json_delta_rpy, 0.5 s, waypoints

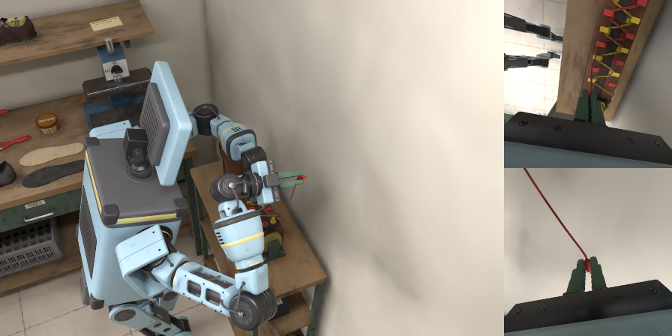R 446 -295 642, 98 -3 -20, 14 80 58, 11. L 435 -10 246, -1 0 -100, 100 -1 -1, 2. Base. Camera -12 -1066 1617, 27 64 -73, 92 -38 0

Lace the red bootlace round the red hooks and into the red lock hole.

{"right": {"position": {"x": 1.3, "y": 10.8, "z": -49.0}, "rotation": {"roll": 2.6, "pitch": 5.2, "yaw": -1.0}, "grip": 0.00}, "left": {"position": {"x": 100.1, "y": 34.0, "z": -23.0}, "rotation": {"roll": 0.1, "pitch": -0.3, "yaw": 0.0}, "grip": 0.00}, "base": {"forward": 0.0, "left": -0.1, "turn_left": 0.0}}
